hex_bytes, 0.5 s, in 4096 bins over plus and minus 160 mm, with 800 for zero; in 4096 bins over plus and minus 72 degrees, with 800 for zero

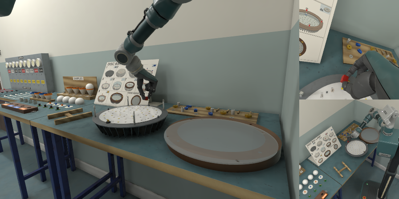R -22 152 787, -6 99 10, 86 0 51, 2, tips 15 34 124, 16 59 125, 7 44 65, -9 40 58, -21 40 52. Base. Camera 249, -1 21 98, 100 5 0

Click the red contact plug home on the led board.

5D436D7668A58022ECFFF8008008008008008008018087EC7F48087F77FA80F7F3800800800
